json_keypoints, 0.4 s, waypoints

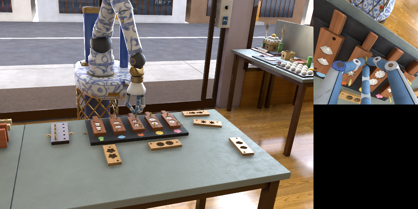R 378 118 69, 0 -1 -100, 0 100 -1, 9, tips 0 -11 145, 10 6 145, -12 7 145. Base. Camera 1715 -233 664, -88 30 -37, 30 95 5
{"arm": {"points": [378.2, 118.5, 189.1, 377.7, 103.5, 69.2, 377.7, 132.1, 69.1], "thumb": [0.0, -11.0, 145.3], "index": [10.3, 6.2, 145.5], "middle": [-11.9, 7.1, 145.1]}, "base": [0.0, 0.0, 0.000]}

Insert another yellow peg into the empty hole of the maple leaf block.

{"arm": {"points": [378.4, 118.6, 196.3, 377.8, 102.2, 76.4, 377.8, 133.6, 76.3], "thumb": [0.0, -12.9, 146.2], "index": [11.0, 6.6, 146.4], "middle": [-11.9, 7.1, 146.1]}, "base": [0.3, 0.0, 0.000]}
